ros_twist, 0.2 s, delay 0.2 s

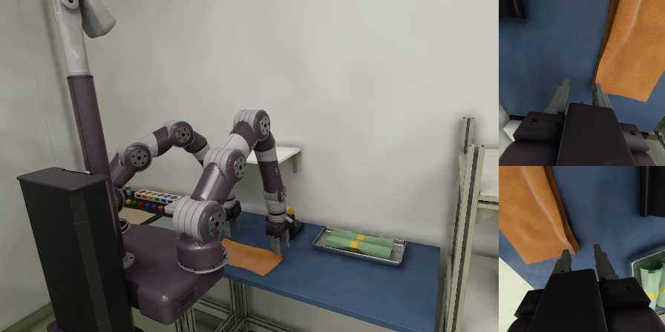R 456 -211 865, 12 0 -99, 98 -16 12, 45. L 494 28 863, 12 0 -99, -98 16 -12, 45. Base. Camera -502 -695 1480, 82 51 -27, 51 -86 -6

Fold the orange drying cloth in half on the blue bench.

right_twist: {linear: {x: -0.052, y: 0.011, z: 0.037}, angular: {x: 0.01, y: 0.10, z: 0.00}}
right_gripper: {position: 0.050}
left_twist: {linear: {x: -0.053, y: 0.006, z: 0.038}, angular: {x: -0.01, y: 0.10, z: 0.00}}
left_gripper: {position: 0.050}
cmd_vel: {linear: {x: 0.000, y: 0.000}, angular: {z: 0.00}}
